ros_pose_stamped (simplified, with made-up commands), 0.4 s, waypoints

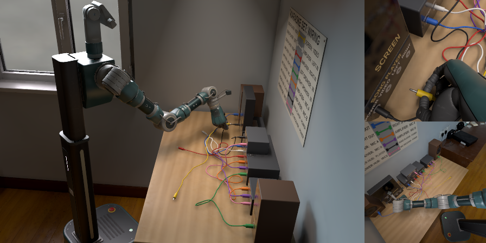R 677 -303 841, 63 -1 -78, -55 -71 -44, 0, tips 18 35 106, 19 55 107, 6 45 63, -10 43 55, -22 42 50. Base. Camera -663 -1443 1767, 59 67 -46, 76 -65 2
pose: {position: {x: 0.6773, y: -0.3025, z: 0.8412}, orientation: {x: -0.872, y: 0.359, z: -0.310, w: 0.124}}
gripper: {position: 0.0000}
thumb: {thumb_x: 0.0180, thumb_y: 0.0351, thumb_z: 0.1057}
index: {index_x: 0.0189, index_y: 0.0551, index_z: 0.1071}
middle: {middle_x: 0.0064, middle_y: 0.0451, middle_z: 0.0625}
ring: {ring_x: -0.0104, ring_y: 0.0434, ring_z: 0.0552}
little: {little_x: -0.0220, little_y: 0.0418, little_z: 0.0505}
base: {forward: 0.0000, left: 0.0000, turn_left: 0.000}

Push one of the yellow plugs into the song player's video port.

pose: {position: {x: 0.7219, y: -0.3073, z: 0.8077}, orientation: {x: -0.840, y: 0.419, z: -0.323, w: 0.121}}
thumb: {thumb_x: 0.0199, thumb_y: 0.0540, thumb_z: 0.0938}
index: {index_x: 0.0228, index_y: 0.0371, index_z: 0.0941}
middle: {middle_x: 0.0063, middle_y: 0.0452, middle_z: 0.0627}
ring: {ring_x: -0.0108, ring_y: 0.0429, ring_z: 0.0556}
little: {little_x: -0.0213, little_y: 0.0415, little_z: 0.0505}
base: {forward: 0.0002, left: -0.0001, turn_left: 0.000}
